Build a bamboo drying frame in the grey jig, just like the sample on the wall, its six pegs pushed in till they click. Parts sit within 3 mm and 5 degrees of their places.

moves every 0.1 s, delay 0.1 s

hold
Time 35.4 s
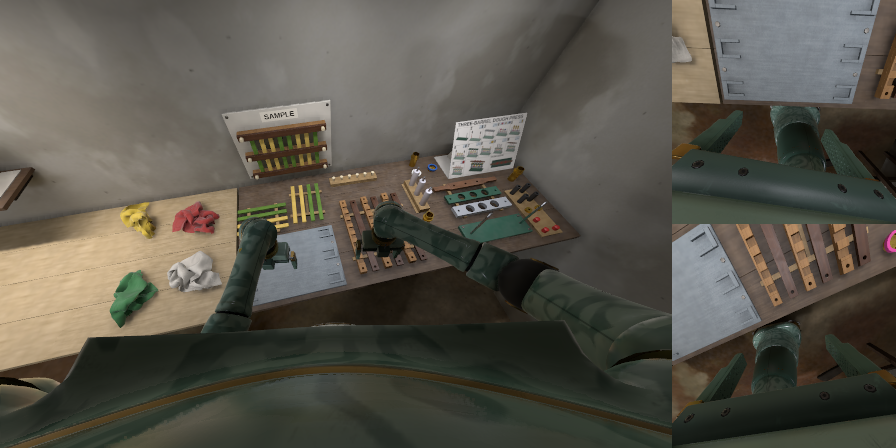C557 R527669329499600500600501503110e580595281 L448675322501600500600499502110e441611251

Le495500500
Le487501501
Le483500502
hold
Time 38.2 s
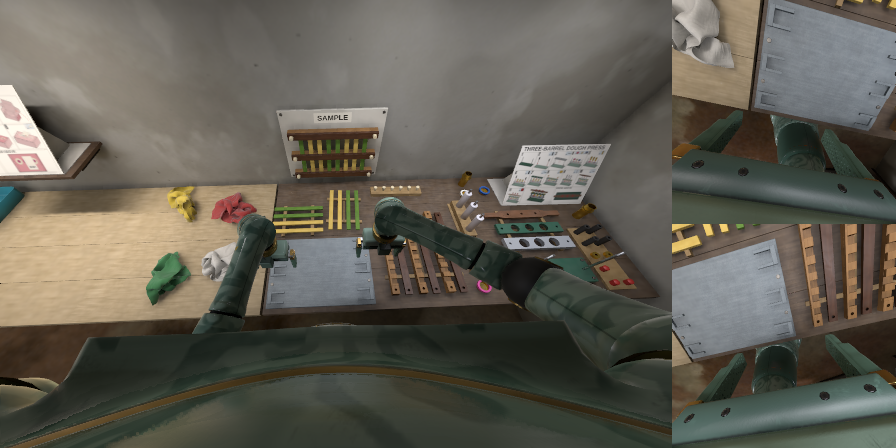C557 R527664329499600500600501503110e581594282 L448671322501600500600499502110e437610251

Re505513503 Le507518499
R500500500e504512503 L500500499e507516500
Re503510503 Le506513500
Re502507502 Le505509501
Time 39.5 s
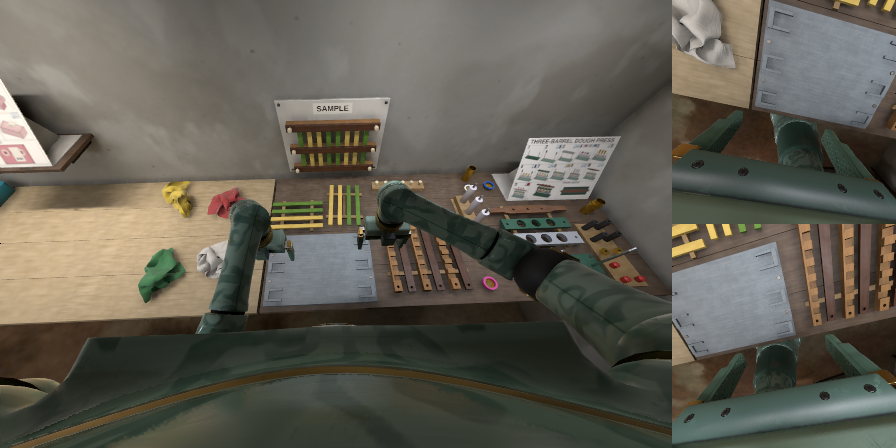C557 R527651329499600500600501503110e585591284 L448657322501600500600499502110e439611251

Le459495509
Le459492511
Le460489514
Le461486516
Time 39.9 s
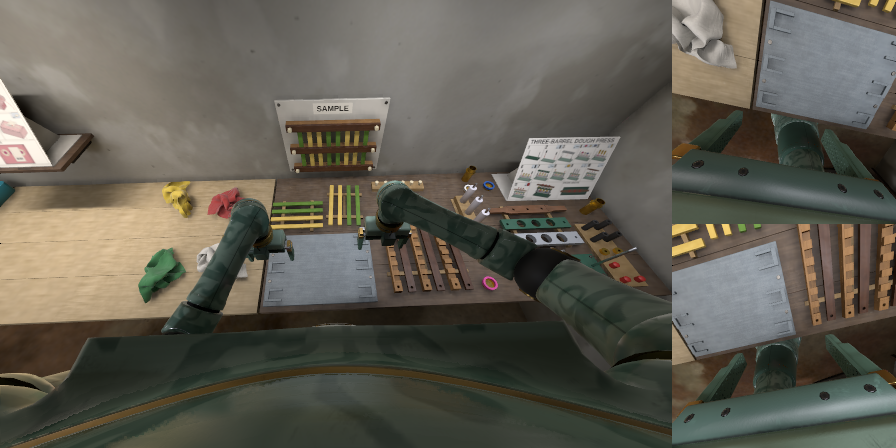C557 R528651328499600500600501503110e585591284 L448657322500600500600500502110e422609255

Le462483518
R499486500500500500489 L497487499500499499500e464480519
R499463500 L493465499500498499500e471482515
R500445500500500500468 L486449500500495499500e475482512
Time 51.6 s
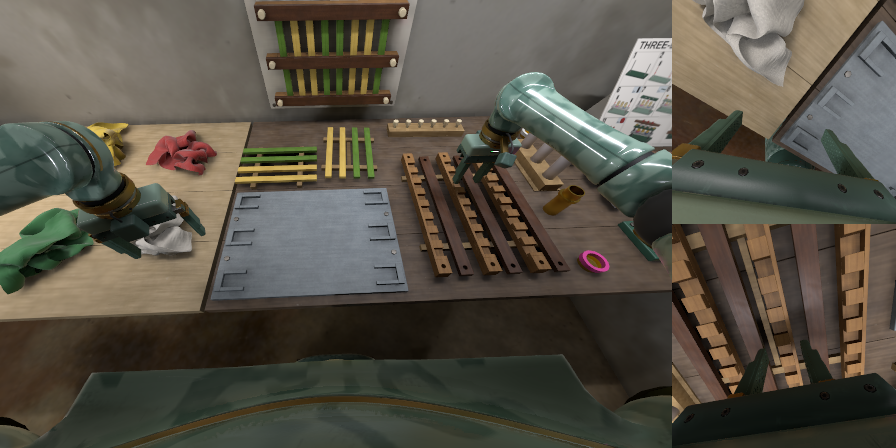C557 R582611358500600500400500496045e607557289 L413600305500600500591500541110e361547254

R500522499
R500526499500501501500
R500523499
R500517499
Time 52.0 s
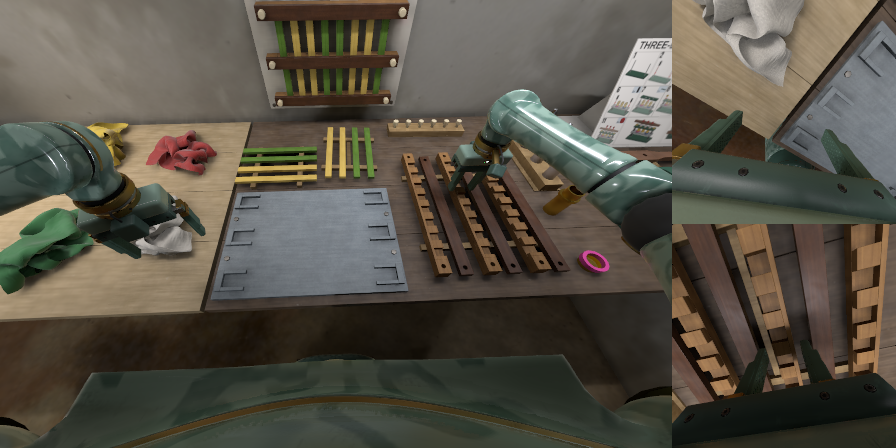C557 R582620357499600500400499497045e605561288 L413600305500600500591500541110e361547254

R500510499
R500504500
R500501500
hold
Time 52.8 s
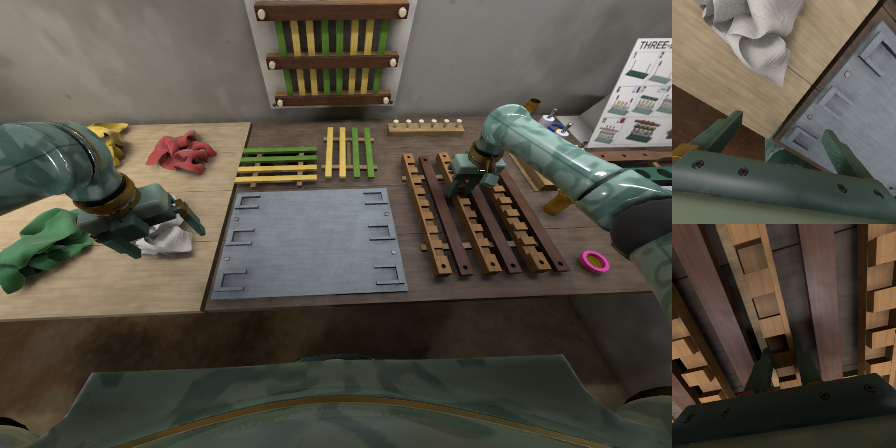C557 R582625357499600500400499497029e605563288 L413600305500600500591500541110e361547254

R500500500500500500490
R500500500500500500490
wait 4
R500491500
R498481500
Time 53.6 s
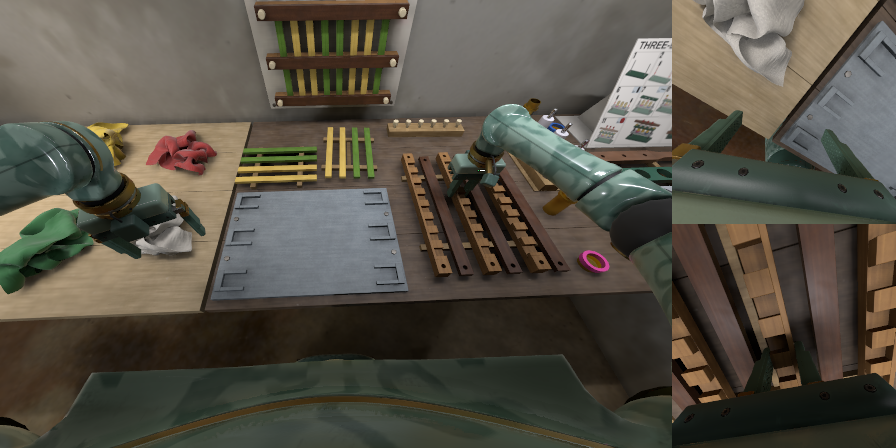C557 R582625357499600500400499497030e604563288 L413600305500600500591500541110e361547254

R490467499500504500500
R479460498500510500500
R462471498500518500500
R447487498500525500500
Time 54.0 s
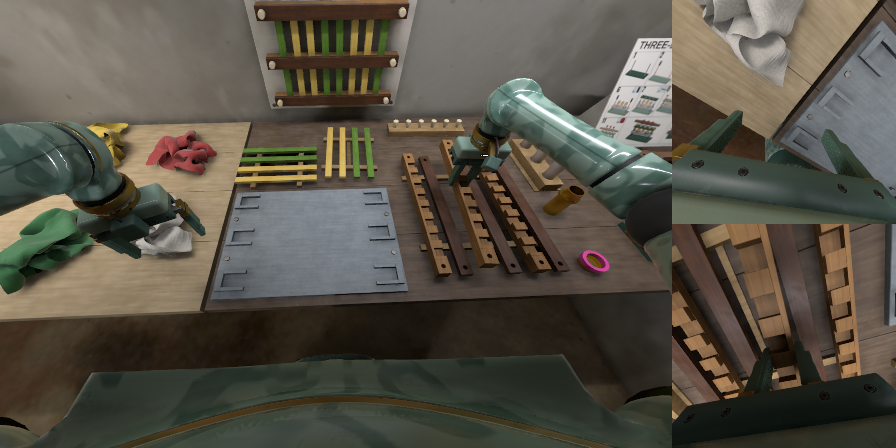C557 R576611357499600501400499508030e606558290 L413600305500600500591500541110e361547254

R440497498499528500500
R440499497499528500500
R440499496500528500500
R441498497500528500500
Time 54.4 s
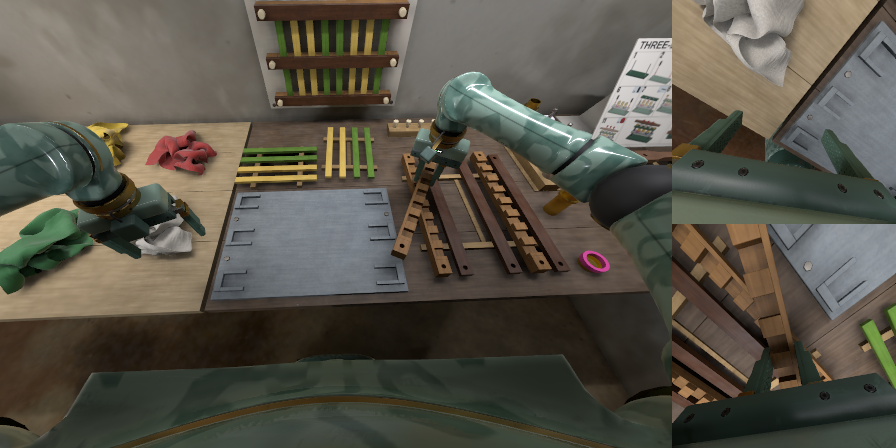C557 R550610356500600500412500548030e596557297 L413600305500600500591500541110e361547254

R441498497500528501500
R440499497500528501500
R440499496500528501500
R441498497500528500500
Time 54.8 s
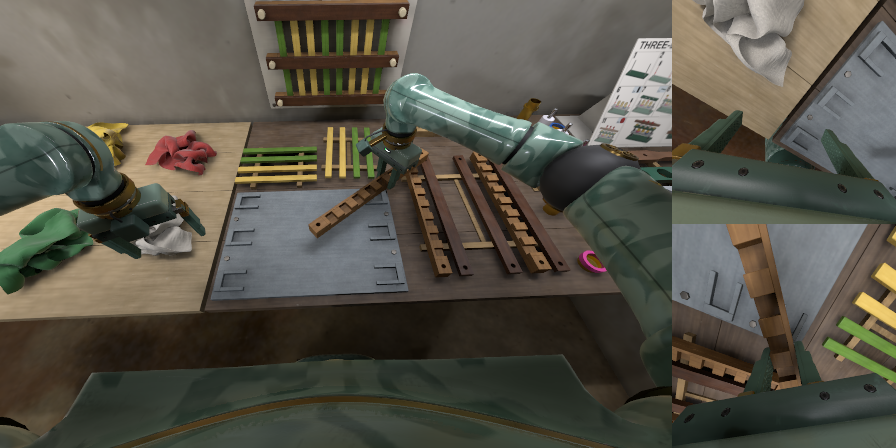C557 R524610355500600500440500580030e581556305 L413600305500600500591500541110e361547254

R441499497500528501500
R443499497500527501500
R449499496500524501500
R457499497500520501500
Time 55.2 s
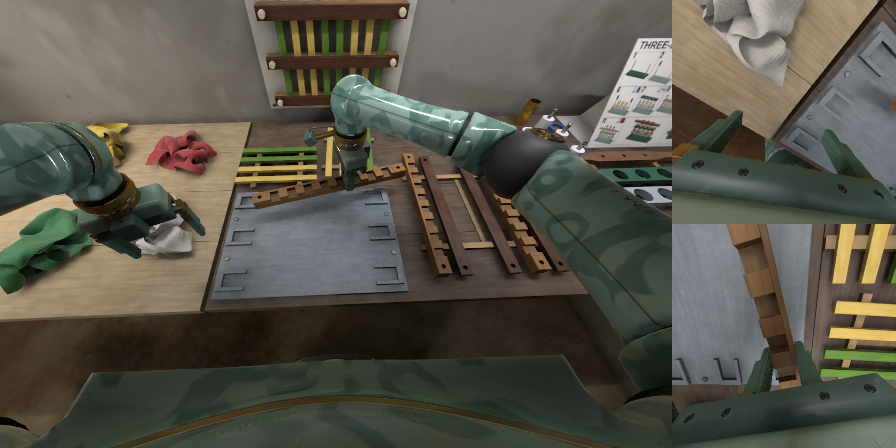C557 R500610354500600500478500598030e560553310 L413600305500600500591500541110e361547254

R472505498500514501500
R484510499500508501500
R493509499500504501500
R498505500
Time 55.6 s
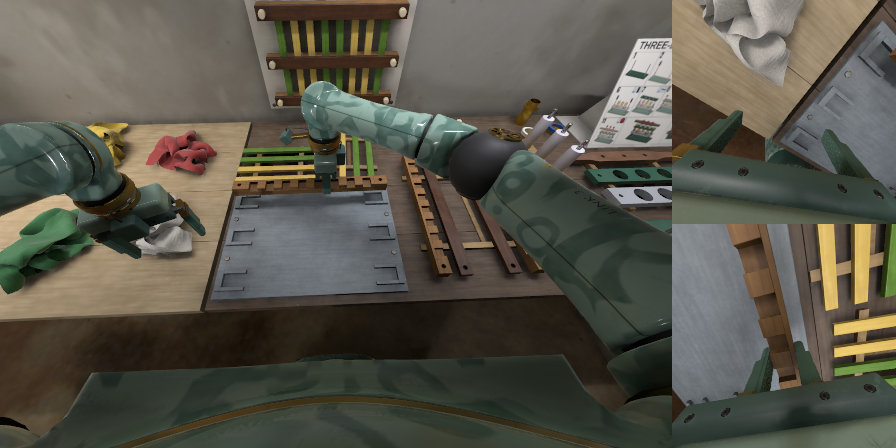C557 R488613353500600500496500600030e547553310 L413600305500600500591500541110e361547254

hold
hold
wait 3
R500506498496499500500
R500514497492499500500
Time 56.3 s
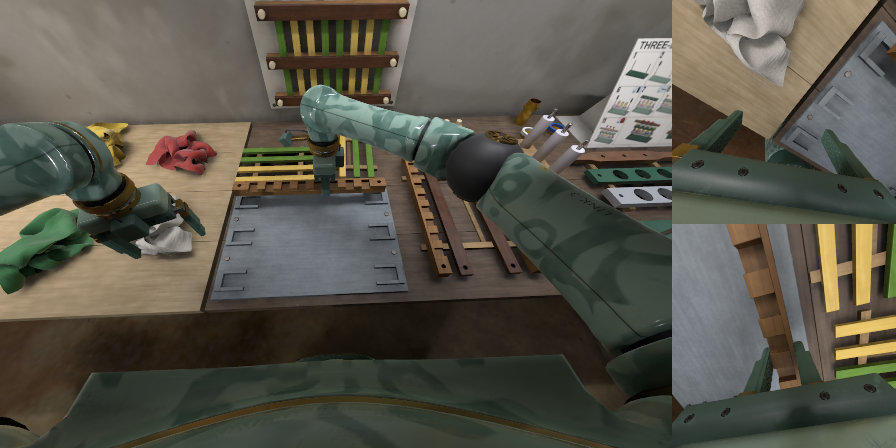C557 R488614353499600500497500600030e546554309 L413600305500600500591500541110e361547254

R499517498491500500500
R499515499493500499500
R500510499
R501506500499500500500
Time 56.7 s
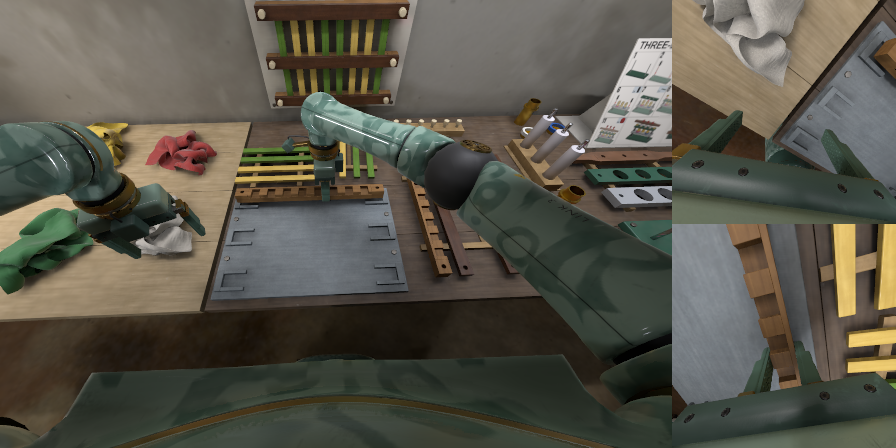C557 R488621353500599488496512599030e537556307 L413600305500600500591500541110e361547254

R501504500
hold
R502500500
R504500500
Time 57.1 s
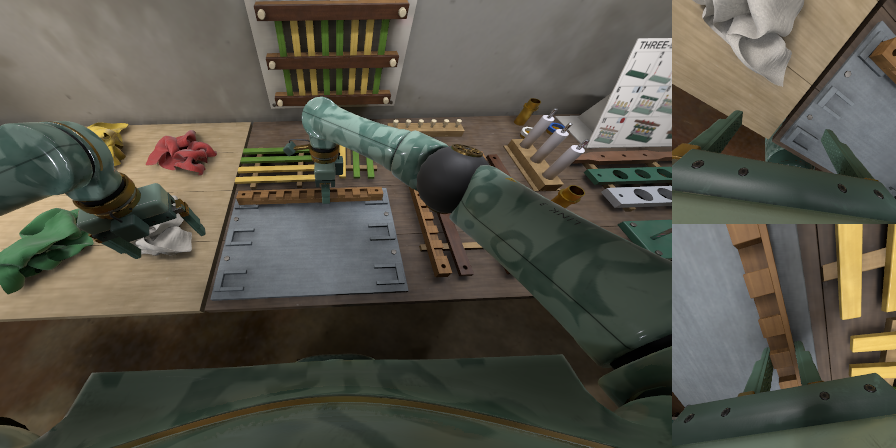C557 R488623353499599487496513599030e536557307 L413600305500600500591500541110e361547254

hold
R502499501
R501499502501500500500
R501500502503500500500
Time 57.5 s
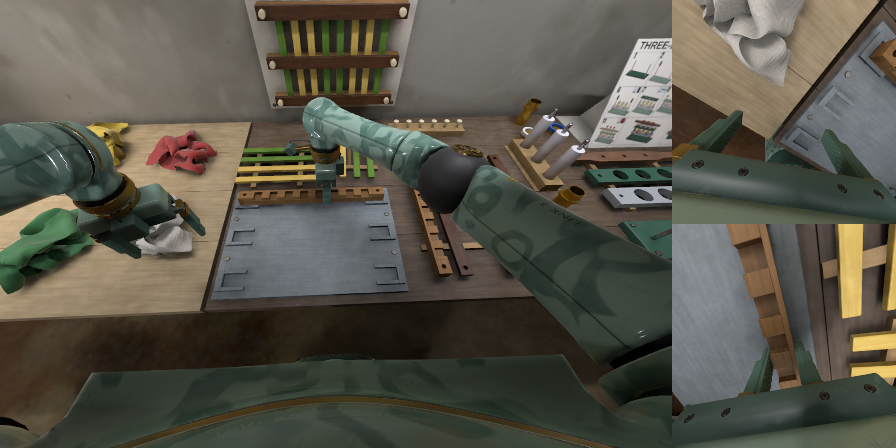C557 R489623353500599487496513599030e536557307 L413600305500600500591500541110e361547254

R501501502506500500500
R501502501508500500500
R501503501508500501500
R501504500507500501500
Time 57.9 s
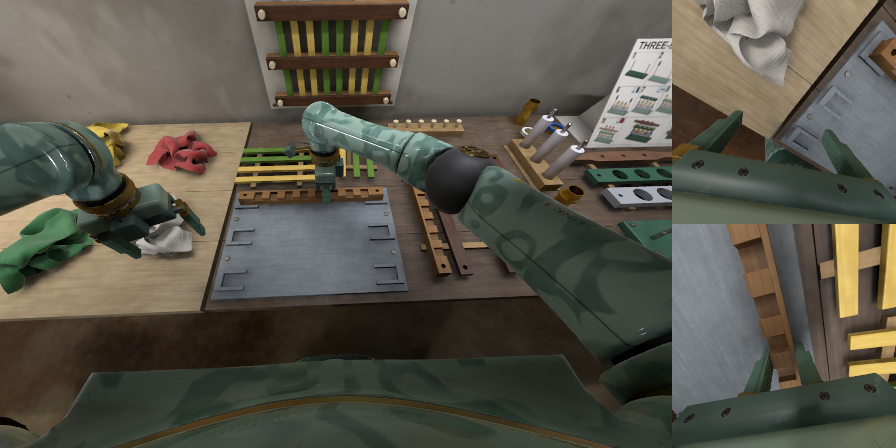C557 R488624354500600494496506600030e540558307 L413600306500600500591500541110e361547254

hold
R501500500502500500500
hold
hold
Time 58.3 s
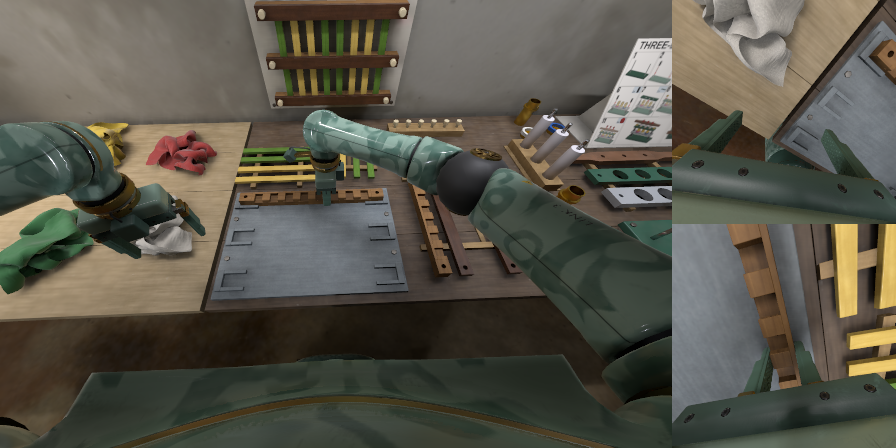C557 R489625353500600501496499600030e545559308 L413600305500600500591500541110e361547254

R501500500500500500514
hold
hold
hold
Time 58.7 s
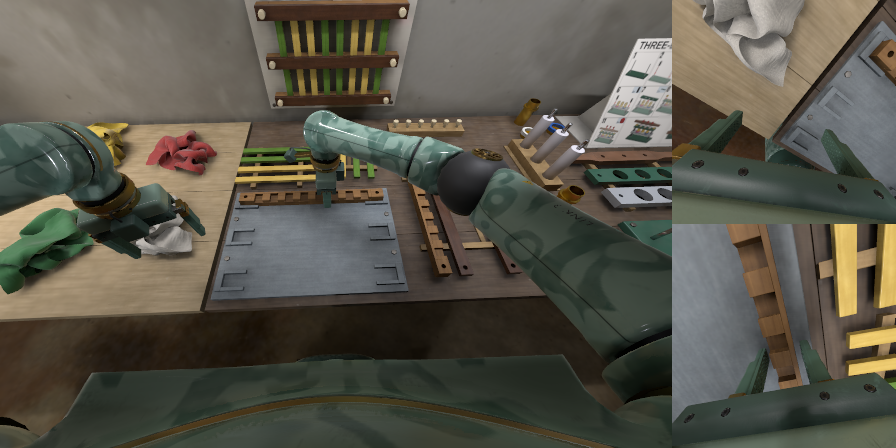C557 R489625353500600501496499600044e545560308 L413600305500600500591500541110e361547254

R500498500
R500491500
R500481499
R502465499e509479507
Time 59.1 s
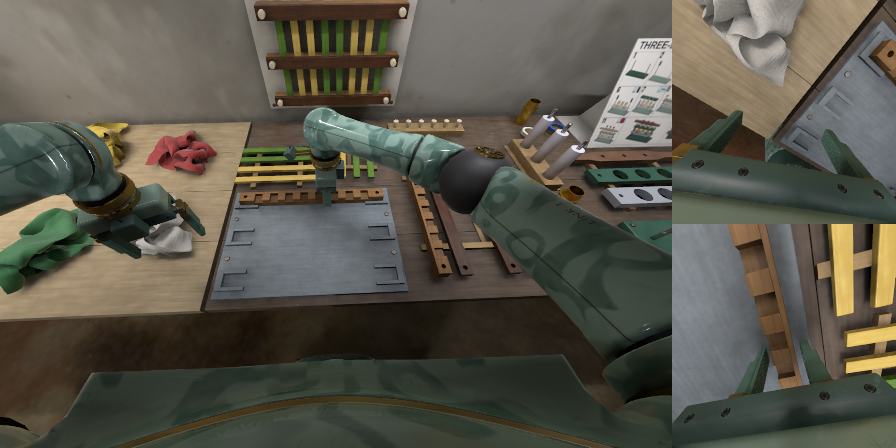C557 R489622353500600501496499600044e545559308 L413600305500600500591500541110e361547254

R508453498500503500500
R528461496500510500500
R549477494499518500500
R561491493499522500500
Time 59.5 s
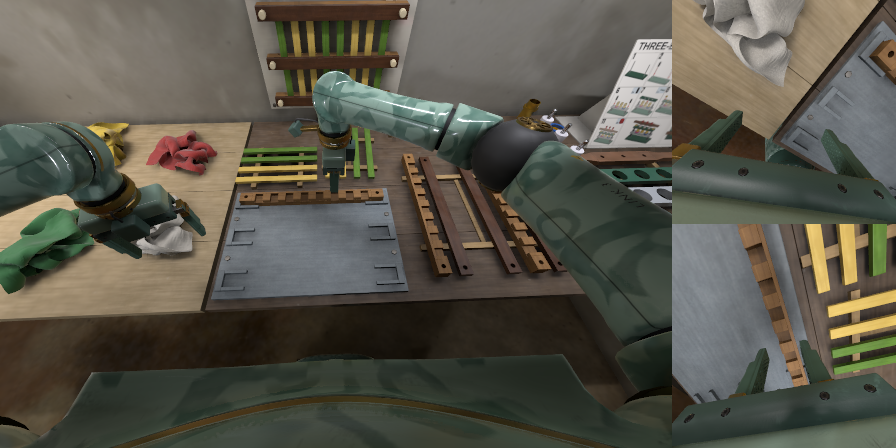C557 R497607353500600502506498600044e555550311 L413600306500600500591500541110e361547254

R564498491500523500500
R564501490499524500500
R565501491499524500500
R566502491499524500500
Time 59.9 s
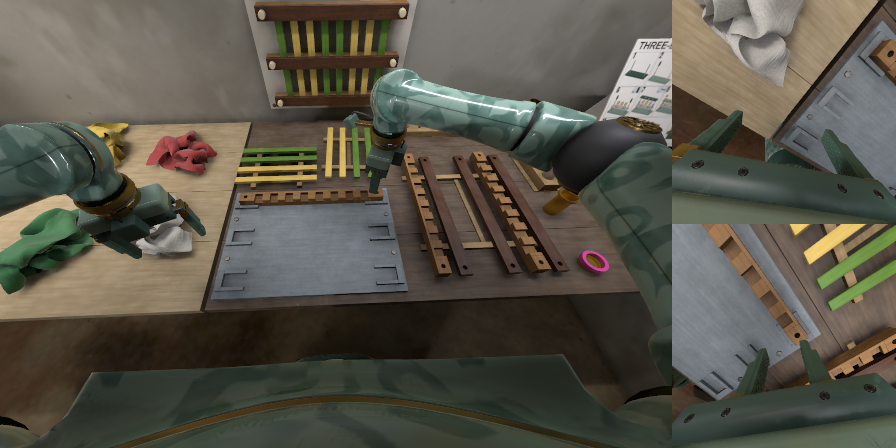C557 R524606349500600502540499592044e581548307 L413600306500600500591500541110e361547254

R565502491499524500500
R565502491499524500500
R565501491499524500500
R565501491500524499500
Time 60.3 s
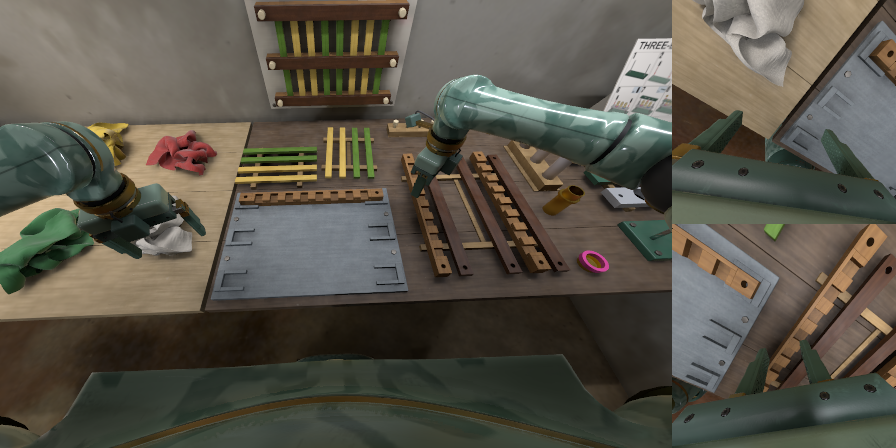C557 R548606346500600501566499575044e602546296 L413600306500600500591500541110e361547254

R564501491500524499500
R564502491500523500500
R564501491500523500500
R564501491499523500500
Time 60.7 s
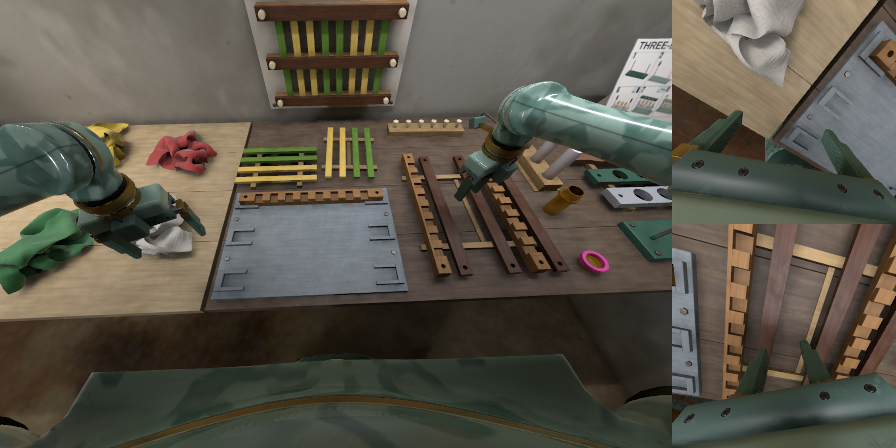C557 R580607342500600501590499543044e617544282 L413600306500600500591500541110e361547254

R561501491499523500503
R555501493500520499500
R545502494500516499500
R531507495500512499500
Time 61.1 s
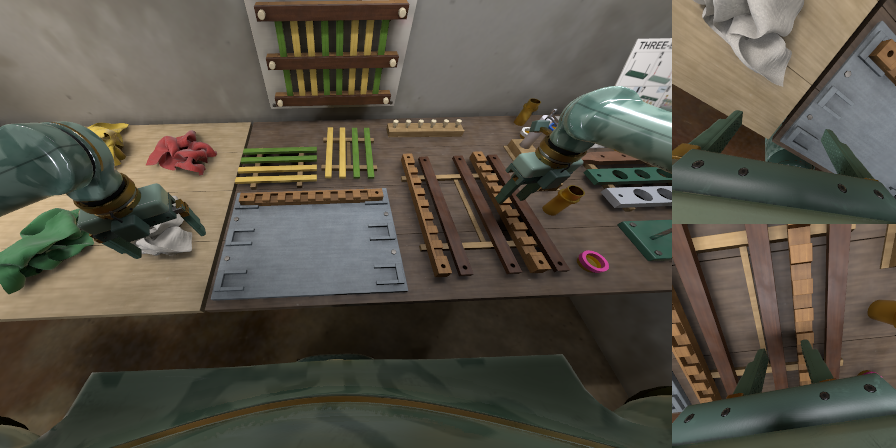C557 R605608339500600501599500513047e625542270 L413600306500600500591500541110e361547254

R518511497500507500500
R508509499
R503505500
hold
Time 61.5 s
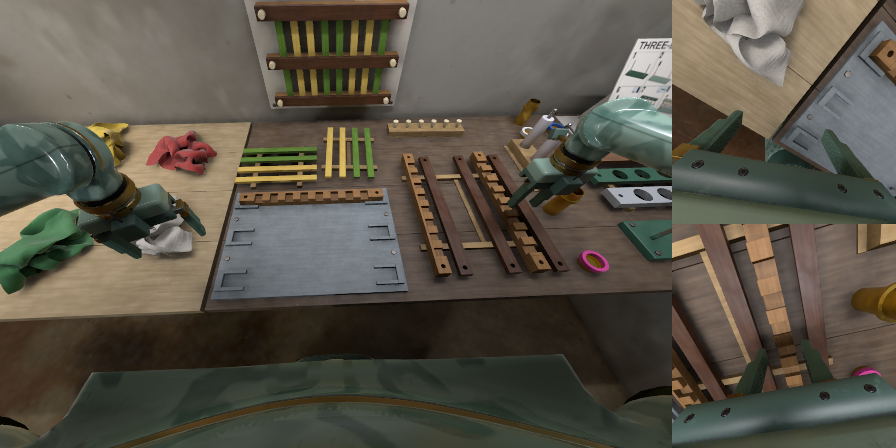C557 R612612338500600500600500504047e626543267 L413600306500600500591500541110e361547254

hold
hold
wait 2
R499505499
R499513499
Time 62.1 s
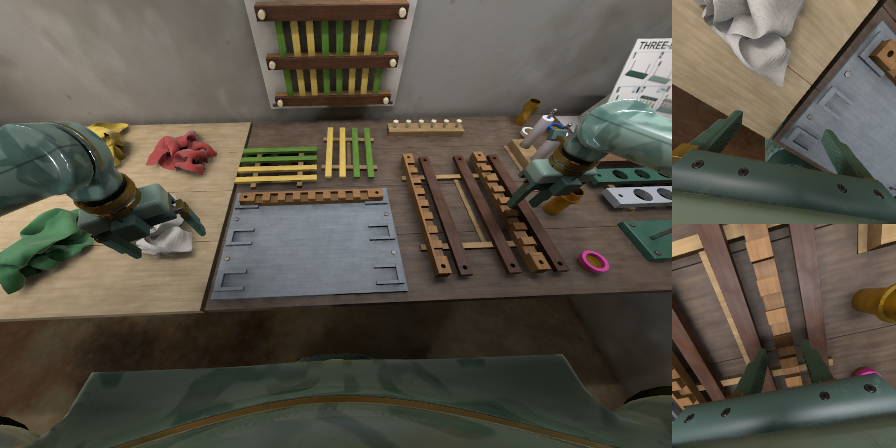C557 R612612338500600500600500504047e626543267 L413600306500600500591500541110e361547254

R500521500
R500525500
R499522500
R500516499
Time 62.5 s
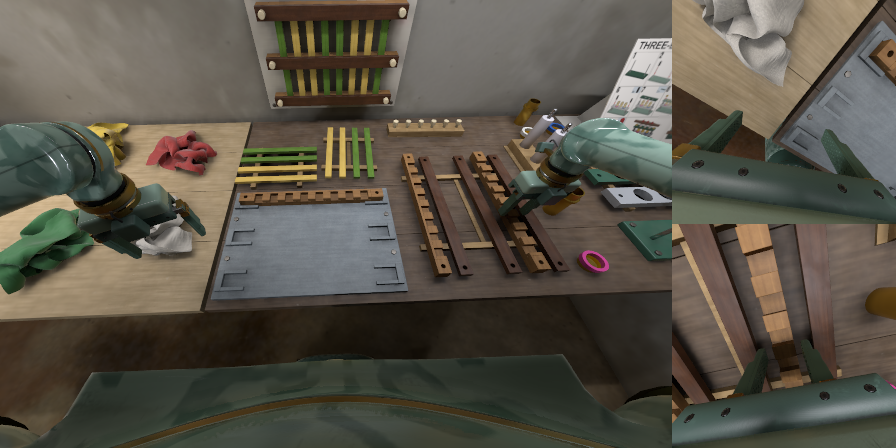C557 R611620338500600500600500504047e625546269 L413600306500600500591500541110e361547254

R500508499
R500503500
hold
R500500500
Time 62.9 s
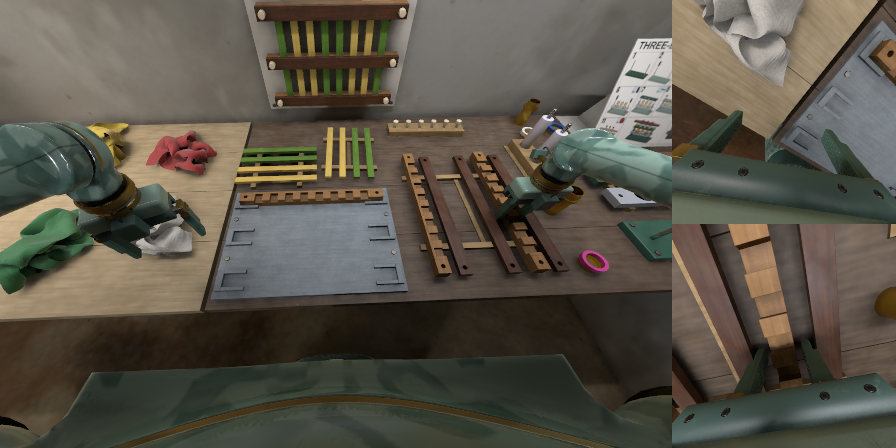C557 R611625338500600500600500504047e624548269 L413600306500600500591500541110e361547254

R500500500500501500460
R500500500500501500460
R500499499500500500461
hold
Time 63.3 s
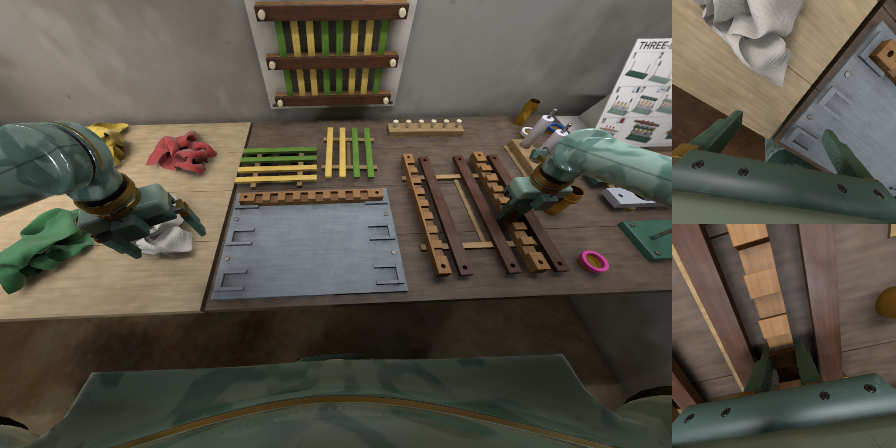C557 R611625338500600500600500503029e624548270 L413600306500600500591500541110e361547254

hold
hold
R500492500
R498482500
R491468499501497500500
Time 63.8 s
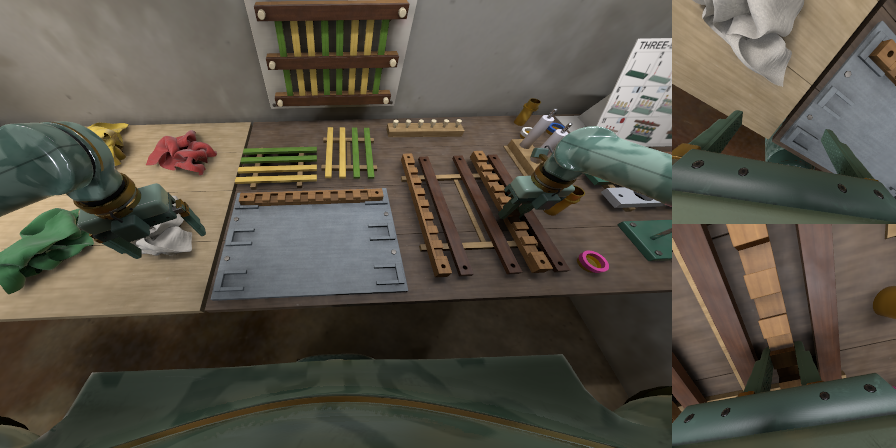C557 R611623338500600500600500503030e624547269 L413600305500600500591500541110e361547254

R481461497501493500500
R464470496500487500500e500489503
R447485495500480500500e495495511
R439496494500477500500e491501517
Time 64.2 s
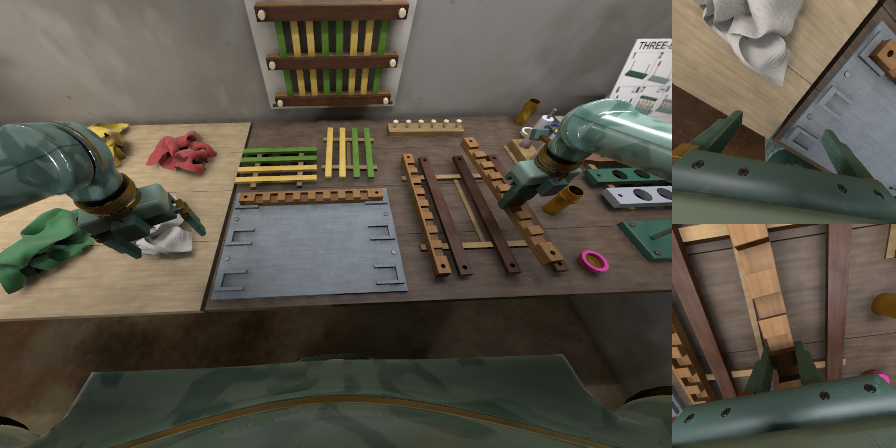C557 R600611337501600501598499518030e625543269 L413600306500600500591500541110e361547254

R437499493500477500500
R438499493500478500500
R437499493500477501500
R438499493500477501500
